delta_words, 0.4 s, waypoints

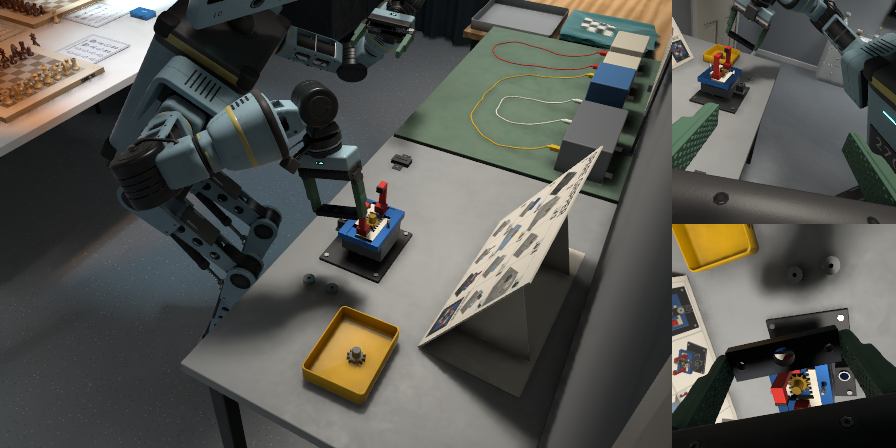R 8 695 843, 21 96 -18, -84 27 48, 92. L 102 608 1364, -44 21 -88, -90 -4 44, 110. Base. Camera 870, 0 66 75, 100 0 0

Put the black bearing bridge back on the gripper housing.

R right 56 up 24 away 58 tipaway 10 tipleft 11 close 12 L right 0 B500500500
